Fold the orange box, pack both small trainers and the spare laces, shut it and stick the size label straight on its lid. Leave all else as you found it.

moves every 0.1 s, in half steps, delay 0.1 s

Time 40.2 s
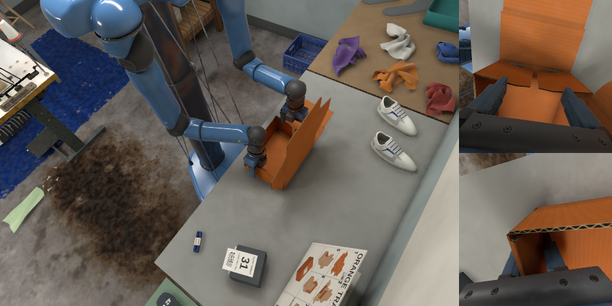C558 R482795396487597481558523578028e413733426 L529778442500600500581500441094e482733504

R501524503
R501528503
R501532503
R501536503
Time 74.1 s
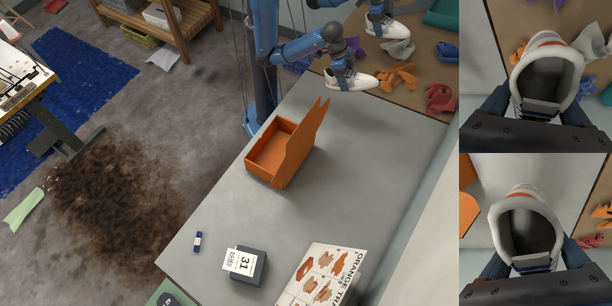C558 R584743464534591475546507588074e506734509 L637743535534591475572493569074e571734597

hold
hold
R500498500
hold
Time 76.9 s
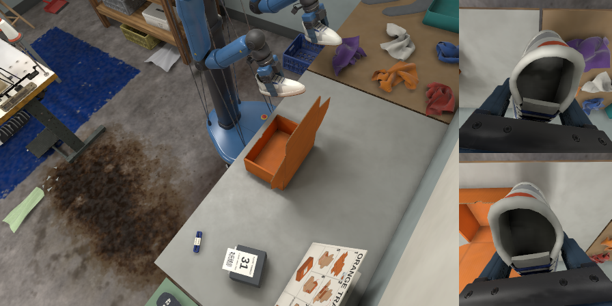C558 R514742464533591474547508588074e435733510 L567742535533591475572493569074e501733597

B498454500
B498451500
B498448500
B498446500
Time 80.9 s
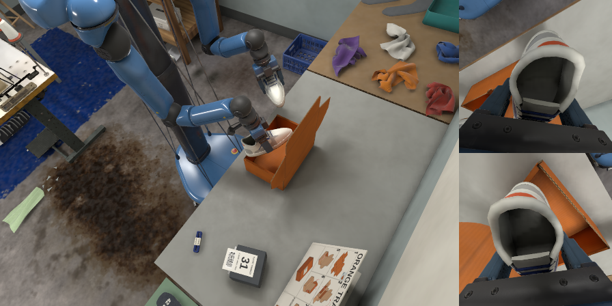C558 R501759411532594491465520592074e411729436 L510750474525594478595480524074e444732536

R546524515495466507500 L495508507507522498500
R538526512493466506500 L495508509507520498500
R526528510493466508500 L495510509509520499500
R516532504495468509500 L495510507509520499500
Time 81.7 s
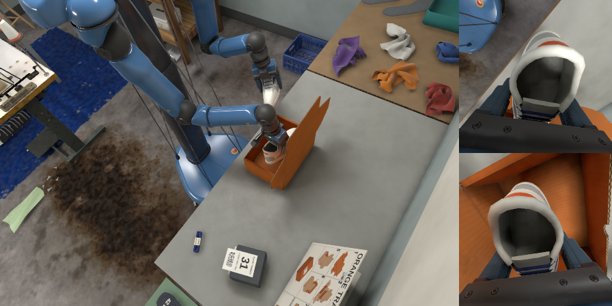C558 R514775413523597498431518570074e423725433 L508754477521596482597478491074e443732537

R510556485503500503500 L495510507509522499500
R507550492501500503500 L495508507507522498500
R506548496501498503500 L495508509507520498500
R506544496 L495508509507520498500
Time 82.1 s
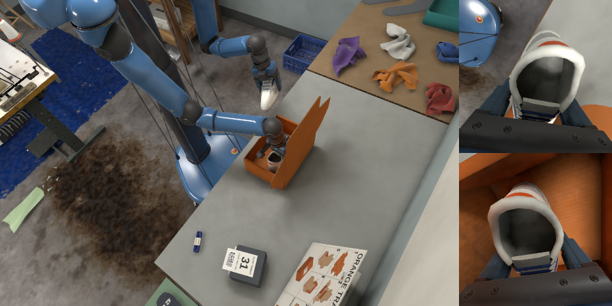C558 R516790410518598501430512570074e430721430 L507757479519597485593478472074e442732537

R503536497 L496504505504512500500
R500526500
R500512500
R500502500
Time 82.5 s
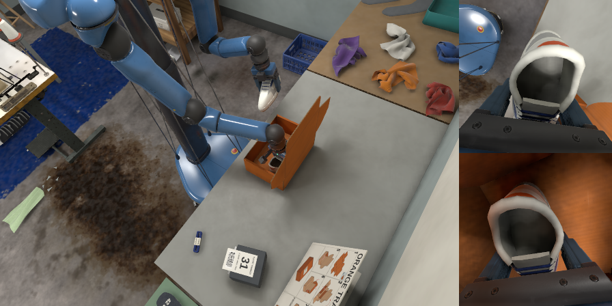C558 R517798409518598501429512570074e432720430 L507758480518597487591478464074e442732537

hold
R497498501
hold
hold
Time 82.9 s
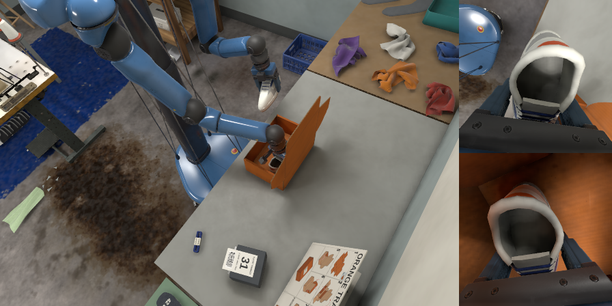C558 R517798409518598501429512570074e432720430 L507758480518597487591478464074e442732537

hold
R501500498 L498500499
hold
L500498500
hold
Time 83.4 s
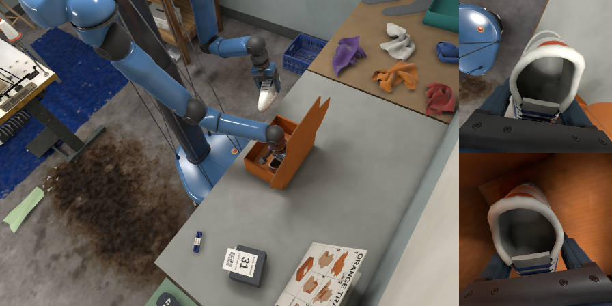C558 R517798409518598501429512570074e432720429 L507758479518597487591478465074e442732537

hold
R500498500500500500510
hold
hold
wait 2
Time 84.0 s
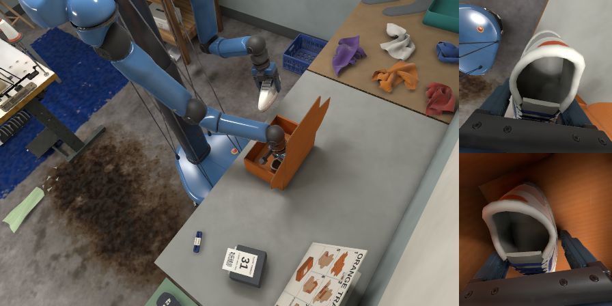C558 R517798409518598501430512570084e432720429 L507758479518597487591478465074e442732537

hold
R497476501
R494434504
R488406508
R482396513
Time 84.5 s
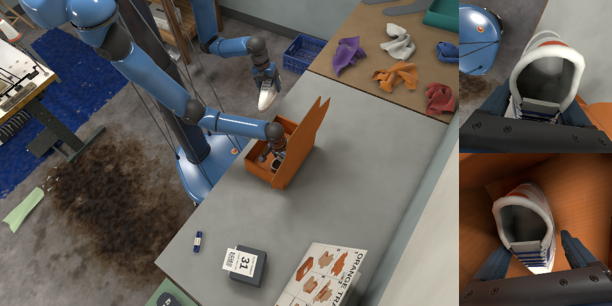C558 R517791409518598501430512570084e430721430 L507758479518597487591478465074e442732537

R482412514502506501500
R488442510505518504500
R490468503508528507500
R488482493509534505500
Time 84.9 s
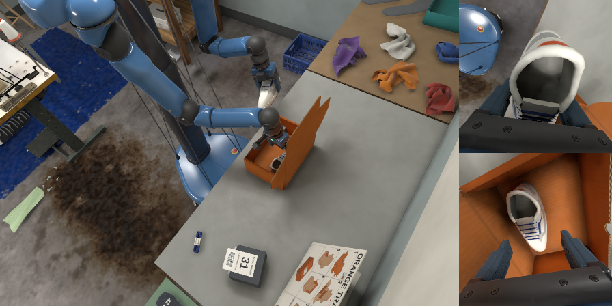C558 R513773412518598501434511574084e426723432 L507758480518597486591478465074e442732537

R480490484509536505500 L501500475499506502500
R472492477507536505500 L498502433500512506500
R466496470507536505500 L498504403499518508500
R463500467505536504500 L499506395498520510500
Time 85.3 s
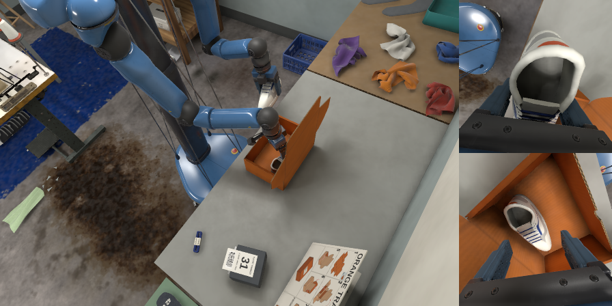C558 R508770408515599503459503591084e424724430 L507759470514598486589481459074e450733530

R460502464504536506500 L499506395498520510500
R457502460505536504500 L500504397498518510500
R454502457503536503500 L500506399498520510500
R452504456503536503500 L498510399499520508500
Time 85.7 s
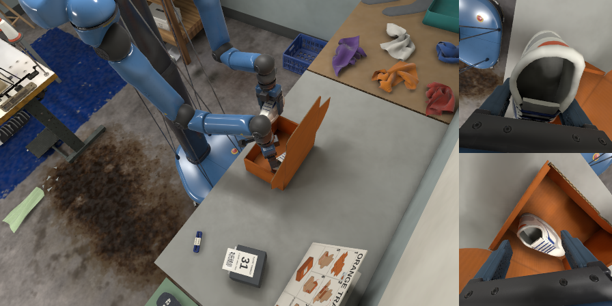C558 R501770401513599503483499598084e420726429 L507760450506599484584487448074e459732519

R451504454503538503500 L498526409503520508500
R449506453502538505500 L499550429506522507500
R449504453502536505500 L500566455508516507500
R447506452503536503500 L501572479507508509500
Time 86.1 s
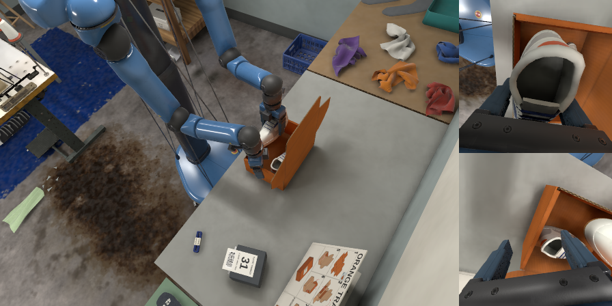C558 R490771390511599502512496599084e415727427 L506767430497599487575494435074e467728504

R447506452501536503500 L501574496507502511500
R447506452501536503500 L503574503508500512500
R446506452500536504500 L502574501507500511500
R446506450500536504500 L501574498504500506500
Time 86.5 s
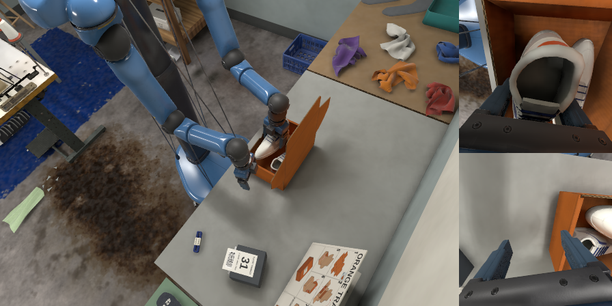C558 R476773378509600501542495591084e408729425 L506786427487599494573506432074e472725498

R446508450501538503500 L501562498503500503500
R446508450501536503500 L500542500
R444506449501536503500 L501520503
R444506451501536503500 L498508506
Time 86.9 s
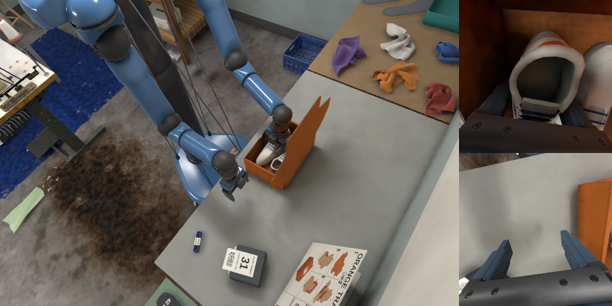C558 R466774368507600500563495577084e406729424 L507797427484599496573509432074e473724495

R446508452500536504500 L498508506
R446508450500536504500
R447508448501538503500
R446508450501538503500
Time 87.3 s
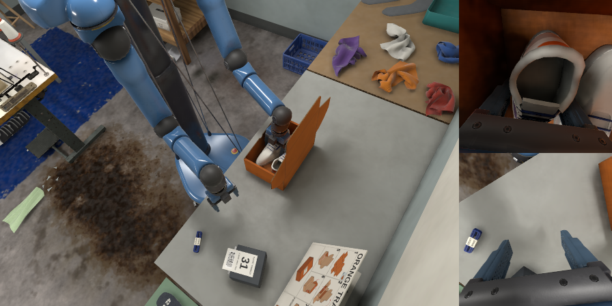C558 R452776356505600500584496553084e403729420 L507798427485599496573509432074e473724495

R446506452501536503500
R444504451501536503500
R444506451500536504500 L499498502
R446506450499536504500
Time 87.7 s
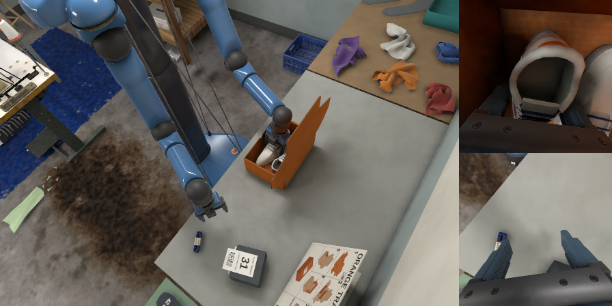C558 R440778345503600500596497527084e401727415 L507798427485599496573509432074e473724495

R446506450499536502500
R446508452501538503500
R446506452501538503500
R445506453499536502500
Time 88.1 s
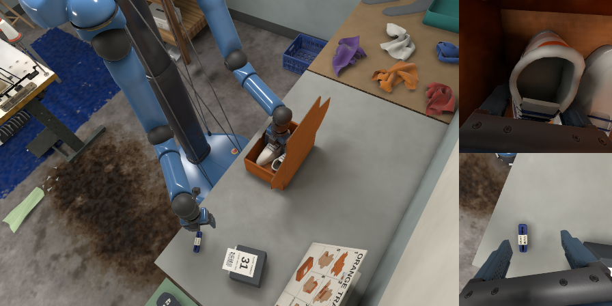C558 R428780334501600501600499499084e399725408 L507798427485599496573509432074e473724495

R458504465499528502500
R479502483
hold
hold
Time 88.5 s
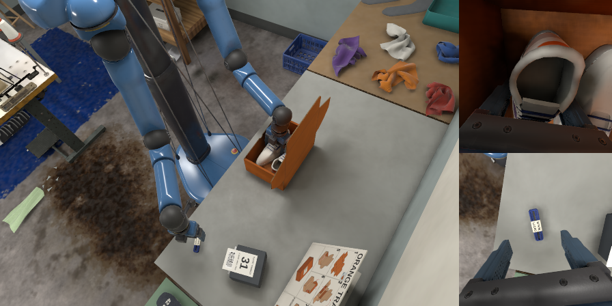C558 R420781328500600500598500482084e398724404 L506798427485599496573509432074e473724495

hold
hold
R506532500500498500470 L498500499500500500510
R511564500500496500500 L500492500500500500508
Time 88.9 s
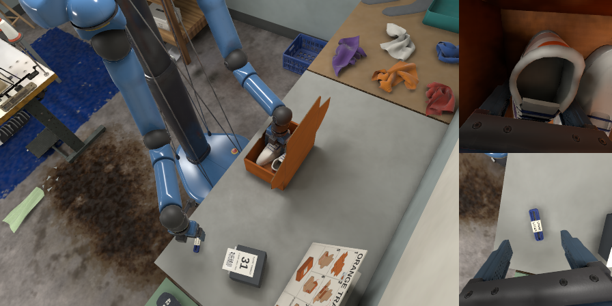C558 R421782328500600500599500483084e398724404 L507798427485599496573509432074e473724495

R506574500 L506456502
R502570501 L511416504
R502558501 L512396507
R500542500 L512394509498498499500
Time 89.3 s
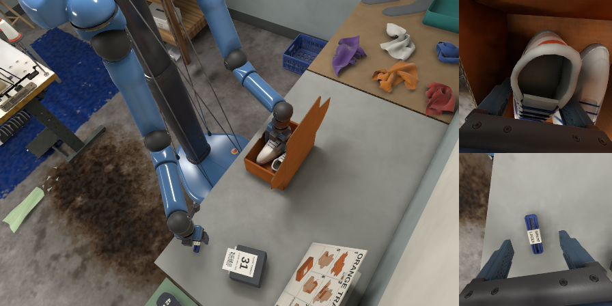C558 R422796328500600501599500484072e399723403 L508789428485599496573509432082e473724497

R499522502 L509402505489496500500
L509410505478492500500
L516412515470488501500
R500498500 L524410522468488501500
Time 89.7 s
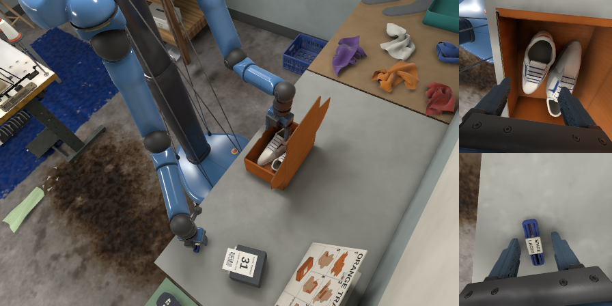C558 R422802328500600500599500484054e399722402 L511765429486598483576500435082e472727502

L536412529468488501500
L549414529468486499500
L562418528471486498500
L572424525475488499500
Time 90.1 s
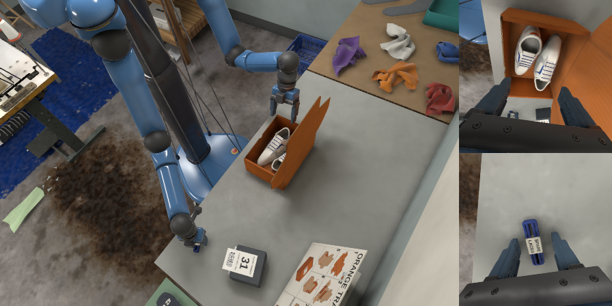C558 R422802328500600500599500484054e399722402 L520745435490591459582485445082e474728508

L581432518478490500500
L586440509482492502500
L591452492485496507500
L592468477487500512500
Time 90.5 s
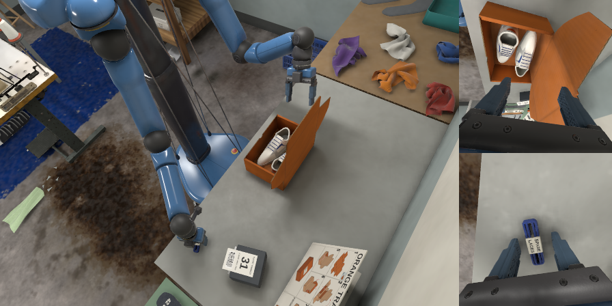C558 R422802328500600500599500484054e399722402 L538731438492583445586478454082e487723506

L587488473487500518500
L576500480484500524500
L550506504481500527500
L523504530480498529500
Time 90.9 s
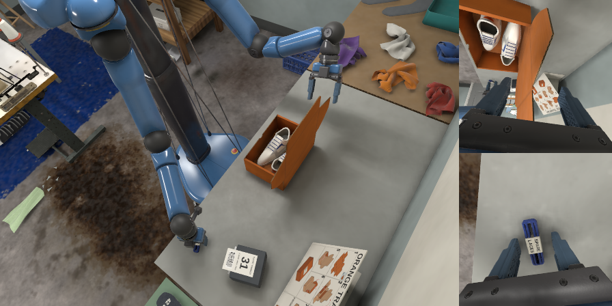C558 R422802328500600500599500484054e399722402 L554729433481576437588485455082e500715504

L505502549480496529500
L497500554481496527500
L495502535487498517500
hold
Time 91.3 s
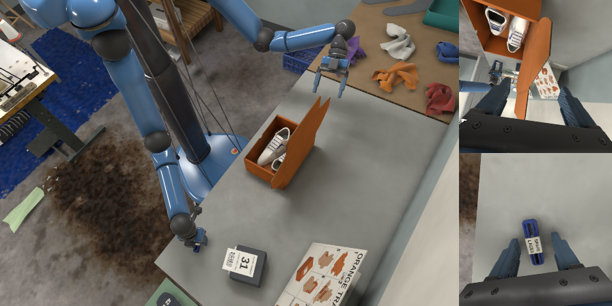C558 R422802328500600500599500484054e399722402 L557729443466558426591500458082e504715511

L499500497
L499500497
hold
hold
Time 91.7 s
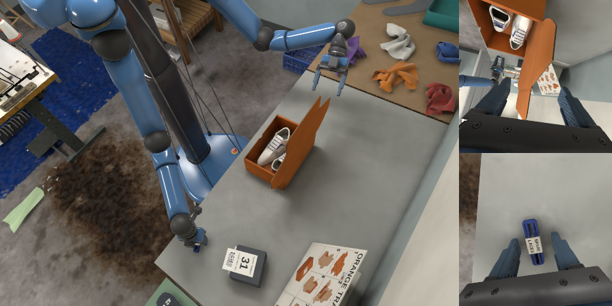C558 R422802328500600500599500484054e399722402 L557730443466557426591500458082e503715511

R499498502500500500460 L499500502500500500464
R499498502500500500460
R500500500500500500460
hold
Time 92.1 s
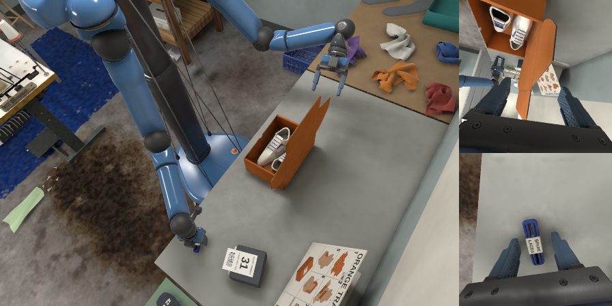C558 R422802328500600500599500484054e399722402 L557730444466557426591500458082e503715511

R500500500500500500460 L500498500
R500498500500500500471
hold
hold
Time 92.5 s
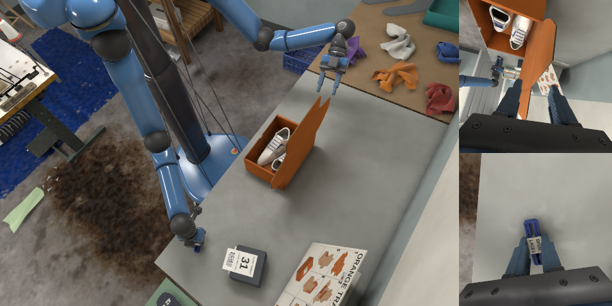C558 R422802328500600500599500484022e399722402 L557730443466557426591500458046e504715511

R500480500500496500500
R500446500499492502500
R514432514499484502500
R536444539501476503500
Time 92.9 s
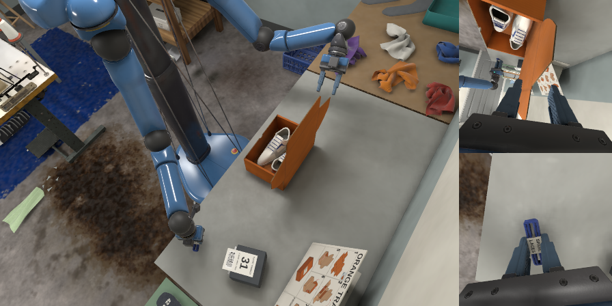C558 R422794328500600499599500489022e399723403 L557730443466557426591500458046e504715511

R555458557503472503500
R566468568504474501500
R571472572504478501500
R572474570502478501500
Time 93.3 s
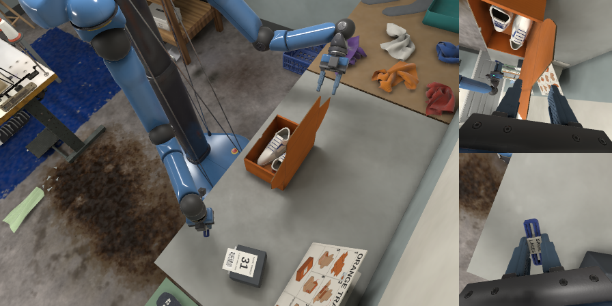C558 R437784343498600501599502511022e402727413 L557730444466557426591500458046e504715511

R572476570503478499500
R571478572504480500500
R571476572502482501500
R571476572502480501500
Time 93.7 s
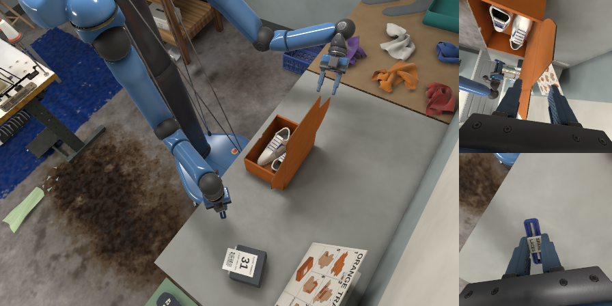C558 R451780356497600502597502524022e404728418 L557730443466557426591500458046e504715511

R571478572503480499500
R571478572503482499500
R571480572503482499500
R571480572501480498500
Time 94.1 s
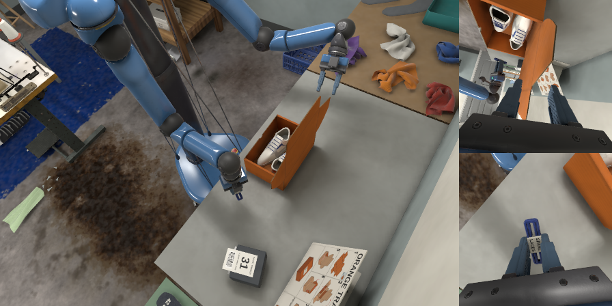C558 R467775372497600502592502538022e408728423 L557730443466557426591500458046e504715511

R571480572501480498500
R571480572501482498500
R571484572501482498500
R570486574501480498500
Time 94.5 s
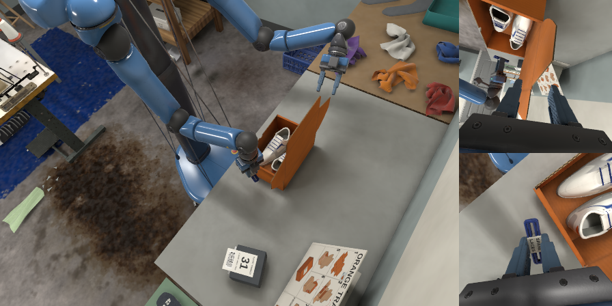C558 R485770390498600501585501553022e417726426 L557730443466557426591500458046e504715511

R570488574501480498500
R572490574501480498500
R570494574501478496500
R570496574501476496500
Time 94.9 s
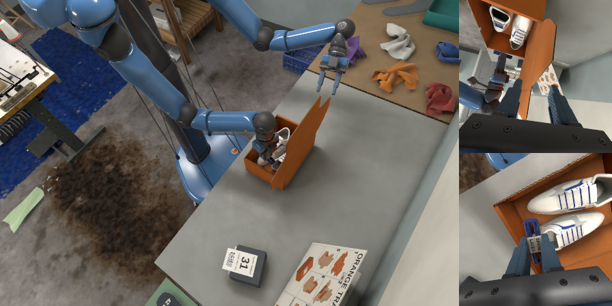C558 R499768404498600501577501564022e424724429 L557730443466557426591500458046e504715511

R563502565499472497500
R550512549499468497500
R529538530499474497500
R510570512
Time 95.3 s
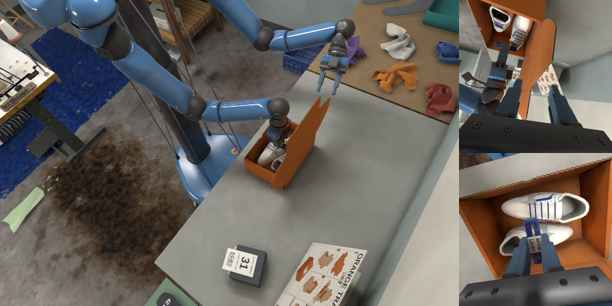C558 R512771417499600500561500579022e434719433 L557730444466557426591500458046e504715511

R499574502
R499550497
R499524497
hold
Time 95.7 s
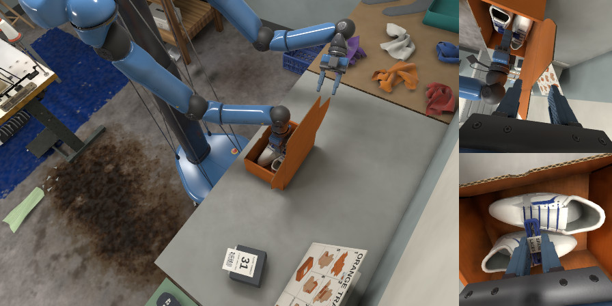C558 R512784418500600500559500581022e434719433 L557730443466558426591500458046e504715511

hold
hold
hold
R498502499502500501518
hold
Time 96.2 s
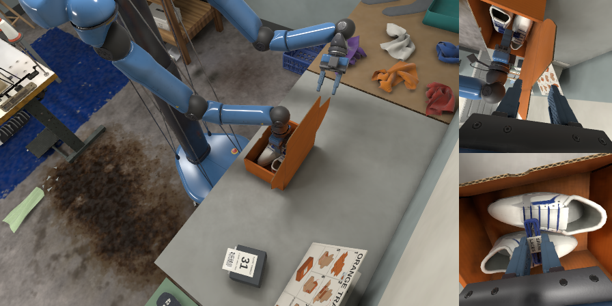C558 R512784418500600500559500581022e434719433 L557730444466557426591500458046e504715511

hold
hold
hold
hold
